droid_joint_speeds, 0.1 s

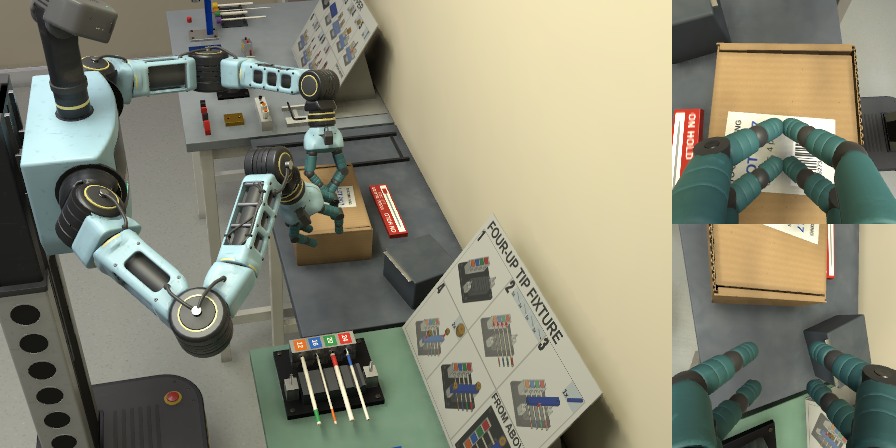R joints 60 55 -47 126 66 -90 60, 489 -169 158, 48 19 -86, 88 -5 48, 40, tips 19 -28 131, 19 28 131, -19 28 131, -19 -28 131. L joints 78 27 -70 79 97 -79 46, 537 18 114, -2 -50 -87, -100 5 -1, 0, tips 19 5 130, 19 -8 130, -19 -8 130, -19 6 130. Torso joints 670. Base. Camera 227 -1380 1157, 18 76 -62, 98 -22 2

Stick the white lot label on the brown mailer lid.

[-0.01, 0.00, 0.00, 0.00, 0.00, 0.00, 0.00, 0.64, 0.000, 0.000, 0.000, 0.000, 0.000, 0.000, 0.000, 0.000, 0.000, 0.000, 0.000, 0.000, -0.05, 0.05, -0.01, 0.10, -0.03, 0.04, 0.04, 1.00, 0.000, 0.000, 0.000, 0.000, 0.000, 0.000, 0.000, 0.000, 0.000, 0.000, 0.000, 0.000, 0.000, 0.000, 0.000, 0.00]
